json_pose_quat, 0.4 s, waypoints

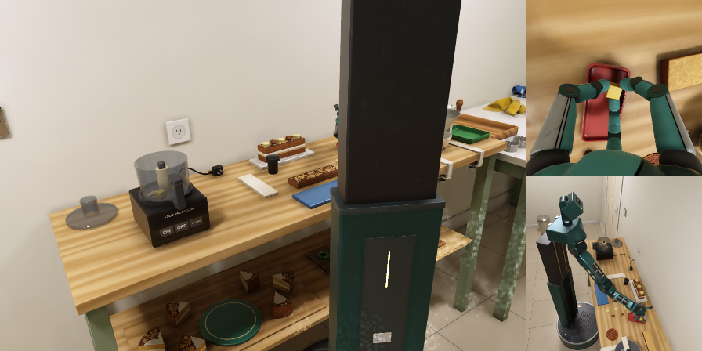R 644 -101 26, 31 -10 -94, -19 -98 4, 21, tips 0 -17 152, 16 10 152, -18 10 152. Base. Camera -960 299 619, 91 -2 -41, -5 -100 -5
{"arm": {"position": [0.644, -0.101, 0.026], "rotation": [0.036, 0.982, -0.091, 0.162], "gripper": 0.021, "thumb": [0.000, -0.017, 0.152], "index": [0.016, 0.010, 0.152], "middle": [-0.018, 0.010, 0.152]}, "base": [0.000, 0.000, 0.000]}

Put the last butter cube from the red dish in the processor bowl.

{"arm": {"position": [0.644, -0.090, 0.063], "rotation": [0.037, 0.981, -0.083, 0.174], "gripper": 0.008, "thumb": [0.000, -0.011, 0.149], "index": [0.004, 0.003, 0.147], "middle": [-0.006, 0.004, 0.146]}}
